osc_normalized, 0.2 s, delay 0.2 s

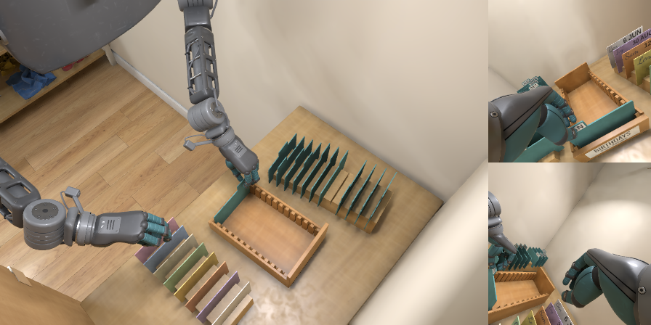R 332 -177 300, 36 35 -86, 61 61 50, 10, tips 15 34 124, 24 59 125, 6 59 126, -10 40 66. L 294 97 122, 8 -3 -100, -99 -14 -8, 9, tips 15 -35 124, 24 -59 126, 7 -58 125, -10 -40 63. Base. Camera 693 -222 1063, -40 33 -86, 71 70 -7

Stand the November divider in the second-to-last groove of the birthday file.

[0.000, 0.000, 0.000, 0.000, 0.000, 0.000, 0.80, 0.000, 0.000, 0.000, 0.000, 0.000, 0.000, 0.000, 0.000, 0.000, 0.000, 0.000, 0.000, -0.003, -0.003, 0.160, 0.000, 0.000, 0.000, 0.81, 0.000, 0.000, 0.000, 0.000, 0.000, 0.000, 0.000, 0.000, 0.000, 0.000, 0.000, 0.000, 0.000, 0.000, 0.000]
